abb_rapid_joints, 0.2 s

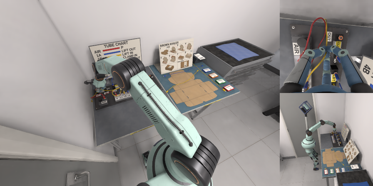R joints -23 55 62 16 47 39, 621 336 87, 11 30 -95, 91 -42 -3, 0, tips 0 -5 147, 6 4 148, -4 4 146. Torso joints 315. Base. Head -20 53. Camera 39 185 709, 56 -21 -80, -34 -94 0
MoveAbsJ [-23.5,55.2,61.6,16.0,47.2,38.5], vmax, fine, tool0;
g_MoveTo 0.0;
Set_thumb [0.0,-4.6,147.1];
Set_index [5.7,4.1,147.5];
Set_middle [-3.9,4.0,146.0];
Set_torso [315.1];
Set_base [0.0,0.0,0.0];
Set_head [-20.1,53.1];

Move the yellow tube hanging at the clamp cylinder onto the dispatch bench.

MoveAbsJ [-23.5,53.8,61.8,15.7,48.4,38.9], vmax, fine, tool0;
g_MoveTo 55.8;
Set_thumb [0.0,29.7,119.1];
Set_index [-34.8,-20.0,104.2];
Set_middle [32.5,-18.3,106.7];
